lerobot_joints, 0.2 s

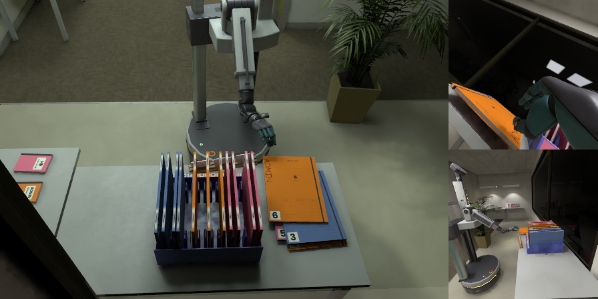R joints 7 50 54 -24 46 17, 676 7 99, 82 14 -55, 54 11 83, 26, tips 15 27 122, 21 68 123, 4 68 123, -13 69 119, -28 71 108. Torso joints 713. Base. Camera 1696 -523 1359, -62 18 -76, 24 97 3
{"j1.pos": 6.8, "j2.pos": 49.8, "j3.pos": 54.1, "j4.pos": -23.7, "j5.pos": 46.2, "j6.pos": 17.4, "grip.pos": 27, "thumb_x.pos": 14.8, "thumb_y.pos": 27.4, "thumb_z.pos": 121.8, "index_x.pos": 20.7, "index_y.pos": 67.8, "index_z.pos": 122.9, "middle_x.pos": 4.2, "middle_y.pos": 68.0, "middle_z.pos": 122.6, "ring_x.pos": -12.6, "ring_y.pos": 68.8, "ring_z.pos": 119.2, "little_x.pos": -27.6, "little_y.pos": 70.6, "little_z.pos": 107.7, "t1.pos": 712.9, "forward.pos": 0.0, "left.pos": 0.0, "turn_left.pos": 0.0}

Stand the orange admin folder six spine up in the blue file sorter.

{"j1.pos": 10.2, "j2.pos": 48.7, "j3.pos": 61.8, "j4.pos": -27.8, "j5.pos": 48.3, "j6.pos": 20.0, "grip.pos": 27, "thumb_x.pos": 15.0, "thumb_y.pos": 27.3, "thumb_z.pos": 122.1, "index_x.pos": 20.7, "index_y.pos": 68.0, "index_z.pos": 122.9, "middle_x.pos": 4.2, "middle_y.pos": 68.2, "middle_z.pos": 122.7, "ring_x.pos": -12.7, "ring_y.pos": 68.7, "ring_z.pos": 118.9, "little_x.pos": -27.4, "little_y.pos": 70.9, "little_z.pos": 107.7, "t1.pos": 712.9, "forward.pos": -0.1, "left.pos": 0.0, "turn_left.pos": 0.0}
